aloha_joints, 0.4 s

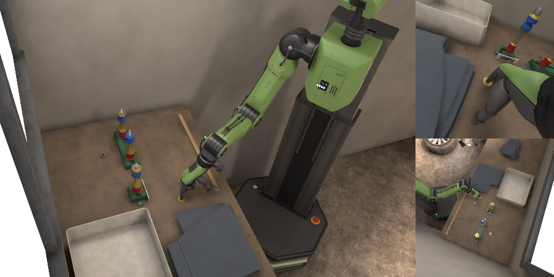R joints 14 11 96 -86 53, 535 -245 828, 1 30 -95, 65 -73 -23, 62, tips 15 -6 124, 15 99 126, 6 44 74, -10 40 66. Torso joints 741. Base. Camera 1356 154 2109, -62 -29 -73, -53 84 11
[0.236, 0.201, 1.674, -1.498, 0.930, 0.65, 0.015, -0.006, 0.124, 0.015, 0.099, 0.126, 0.006, 0.044, 0.074, -0.010, 0.040, 0.066, 0.741, 0.000, 0.000, 0.000]

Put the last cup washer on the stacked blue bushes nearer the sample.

[0.149, 0.162, 1.800, -1.519, 0.842, 0.65, 0.015, -0.006, 0.124, 0.015, 0.100, 0.126, 0.006, 0.044, 0.074, -0.010, 0.040, 0.066, 0.741, 0.000, 0.000, 0.000]
